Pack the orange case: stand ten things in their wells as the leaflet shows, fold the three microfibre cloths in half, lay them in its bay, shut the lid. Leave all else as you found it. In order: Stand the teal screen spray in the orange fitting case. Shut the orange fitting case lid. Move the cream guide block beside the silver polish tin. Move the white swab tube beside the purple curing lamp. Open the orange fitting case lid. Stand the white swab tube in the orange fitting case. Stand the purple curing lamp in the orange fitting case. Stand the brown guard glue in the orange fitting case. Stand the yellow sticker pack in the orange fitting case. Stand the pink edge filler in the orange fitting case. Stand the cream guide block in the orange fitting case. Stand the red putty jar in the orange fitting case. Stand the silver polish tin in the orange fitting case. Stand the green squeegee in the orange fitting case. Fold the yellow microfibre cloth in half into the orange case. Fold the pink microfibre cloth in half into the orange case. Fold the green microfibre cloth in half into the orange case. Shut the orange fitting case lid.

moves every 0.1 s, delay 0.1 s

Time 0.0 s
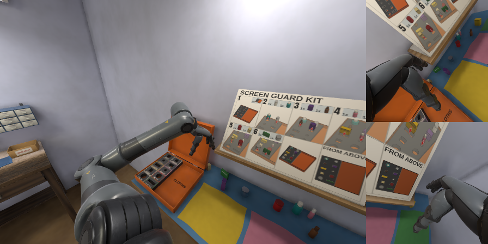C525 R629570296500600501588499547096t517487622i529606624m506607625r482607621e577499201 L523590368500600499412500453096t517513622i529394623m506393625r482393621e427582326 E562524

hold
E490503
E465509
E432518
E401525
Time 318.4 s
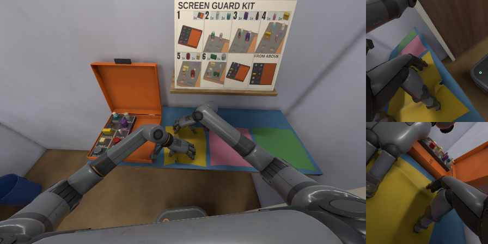C551 R503650356500600509400499508096t517487622i529605624m506607625r482607621e581608282 L498652317504600505400504504096t517513622i529394623m506393625r482393621e408608262 E495550

L494500501
L494500501t500500499
L494500501
L494500501t500500499
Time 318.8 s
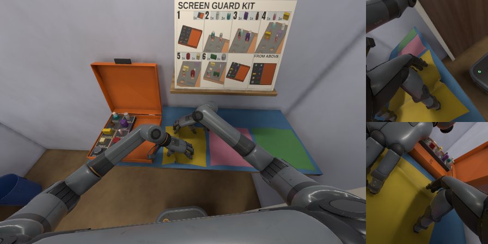C551 R503650356500600509400499508096t517487622i529605624m506607625r482607621e581608282 L495652318504600505400504504096t517512621i529394623m506393625r482393621e407607261 E495550

L494500501t500499501
L494500501t500500501
L494500501
L495500501t500501500
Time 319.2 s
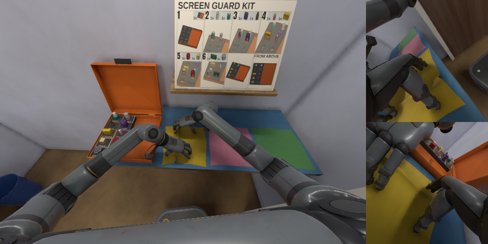C551 R503650356500600509400499508096t517487622i529605624m506607625r482607621e581608282 L493652318504600505400504504096t517511622i529394623m506393625r482393621e405607260 E495550

L496501501t500502500
L496501501
Lt500502499
Lt500502499
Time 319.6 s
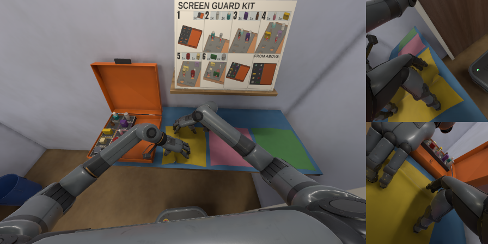C551 R503650356500600509400499508096t517487622i529605624m506607625r482607621e581608282 L491652319504600505400504504096t517513622i529394623m506393625r482393621e405606260 E495550

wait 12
Lt500502499
Lt500503499
Lt500504498
Lt500504498
Lt500504498
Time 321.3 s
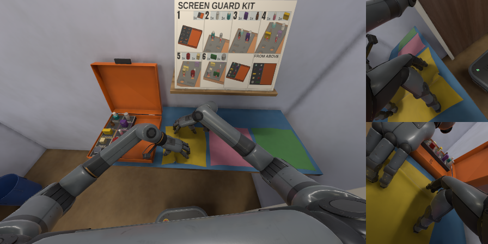C551 R503650356500600509400499508096t517487622i529605624m506607625r482607621e581608282 L491652319504600505400504504096t517515621i529394623m506393625r482393621e405607260 E495550

Lt500499501
Lt500496502
Lt500495502
hold
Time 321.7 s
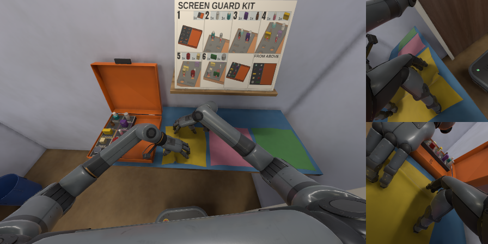C551 R503650356500600509400499508096t517487622i529605624m506607625r482607621e581608282 L491652319504600505400504504096t517516621i529394623m506393625r482393621e405607260 E495550

L500501500500500499500t500496501
L500502500500500498500
hold
Lt501496502
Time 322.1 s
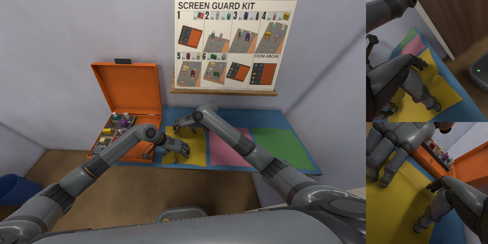C551 R503650356500600509400499508096t517487622i529605624m506607625r482607621e581608283 L491652319505600505400505504096t516514621i529394623m506393625r482393621e405607259 E495550

L499502500
L497502500t501496502
L495502501t501496501
L493503501
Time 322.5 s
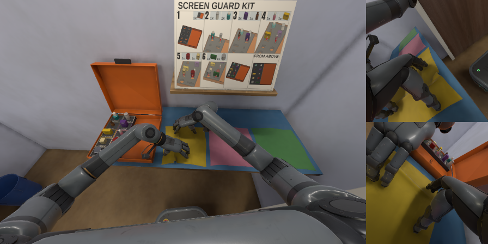C551 R503650356499600509400499508096t517487622i529605624m506607625r482607621e581608283 L490652319505600505400505504096t517511623i529394623m506393625r482393621e404606259 E495550

L492503501
L492503501t500502499
L492504501t500505498
L492504501t500508498
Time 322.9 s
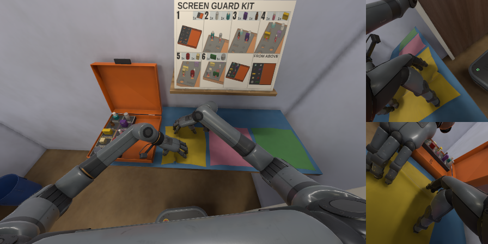C551 R503650356499600509400499508096t517487622i529605624m506607625r482607621e581608283 L488651319505600505400505504096t517506624i529394623m506393625r482393621e402606258 E495550

L493504501t500509497
L494504501t500510497
Lt500511496
Lt500509497
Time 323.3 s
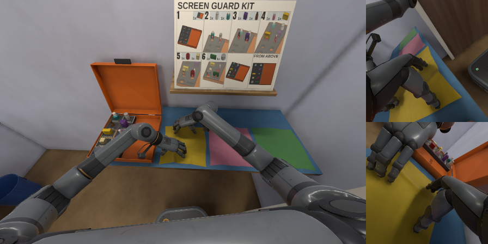C551 R503650356499600509400499508096t517487622i529605624m506607625r482607621e581608283 L486651319505600505400505504096t517511622i529394623m506393625r482393621e402606258 E495550

Lt500508497
hold
hold
Lt501503499
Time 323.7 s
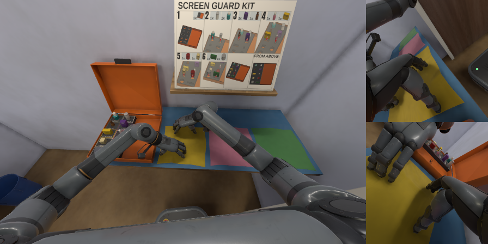C551 R503650356499600509400499508096t517487622i529605624m506607625r482607621e581608283 L486652319505600505400505504096t516516621i529394623m506393625r482393621e402606257 E495550

Lt501501499
L499501500
L500499500t501500500
L501496500t501499501
L504494500t501497501
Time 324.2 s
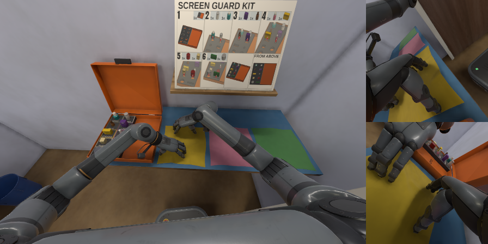C551 R503650356500600509400499508096t517487622i529605624m506607625r482607621e581608282 L486652319505600505400505504096t517517620i529394623m506393625r482393621e402606257 E495550

L506494499t500496501
L509497498500501501500t500497501
L511499497500502501500
L513500495500502501500
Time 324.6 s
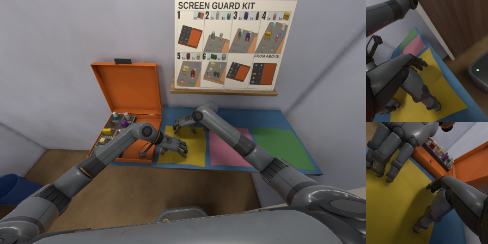C551 R503650356500600509400499508096t517487622i529605624m506607625r482607621e581608282 L489650319505600505400505505096t517514621i529394623m506393625r482393621e403606259 E495550

L515500494500502501500
R500501500 L515500495500502502500
R500503500 L513500495
R500505500500501500500 L511500497500501501500
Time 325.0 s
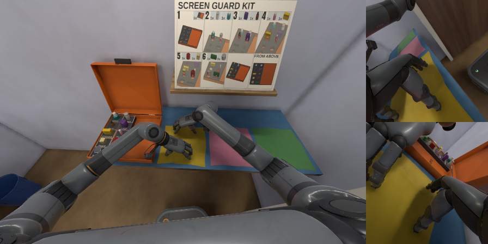C551 R503650356500600509400499508096t517487622i529605624m506607625r482607621e581608282 L495650317503600505400502508096t517513622i529394623m506393625r482393621e406606262 E495550

R500506500 L508502498
R500505500 L505505499500501500500
R500504500 L503507499
R500503500500501500500 L502507500
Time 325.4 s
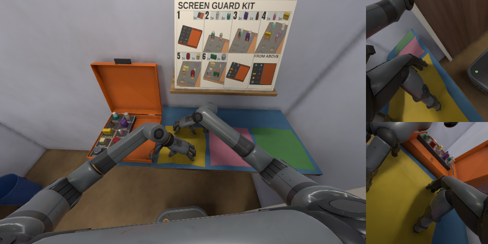C551 R503652356500600509400499509096t517487622i529605624m506607625r482607621e581608282 L498651316502600505400501509096t517513622i529394623m506393625r482393621e408607263 E495550

R500504500 L501505500
Ri500502499
R500503500499500499500 Lm500499500
Rm500501500 Lt500498501
